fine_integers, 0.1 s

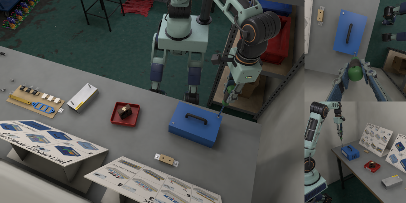R 522 231 251, 0 0 -100, -96 -27 0, 30. Base. Camera 976 63 875, -52 -14 -84, -18 98 -5
52200,23064,25072,-25030,18901,3,3041,0,0,0

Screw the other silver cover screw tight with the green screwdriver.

52084,22932,25069,-28909,12164,5,5,-13,-20,1
